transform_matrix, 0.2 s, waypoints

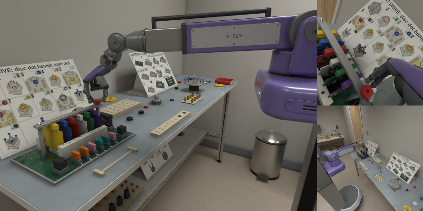R 714 116 144, -9 -2 -100, 98 19 -10, 34, tips 15 23 122, 24 72 123, 6 72 123, -8 31 78, -18 32 69. Base. Camera 236 813 394, 30 -90 -32, -95 -32 2
matrix: -0.191 0.977 -0.094 0.714 0.982 0.189 -0.024 0.116 -0.006 -0.097 -0.995 0.144; gripper: 0.034; thumb: 0.015 0.023 0.122; index: 0.024 0.072 0.123; middle: 0.006 0.072 0.123; ring: -0.008 0.031 0.078; little: -0.018 0.032 0.069
base: 0.000 0.000 0.000

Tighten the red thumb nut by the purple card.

matrix: -0.634 0.770 -0.072 0.715 0.773 0.632 -0.054 0.116 0.004 -0.090 -0.996 0.145; thumb: 0.015 0.022 0.122; ring: -0.008 0.031 0.077; little: -0.018 0.033 0.071
base: 0.000 0.000 -0.001
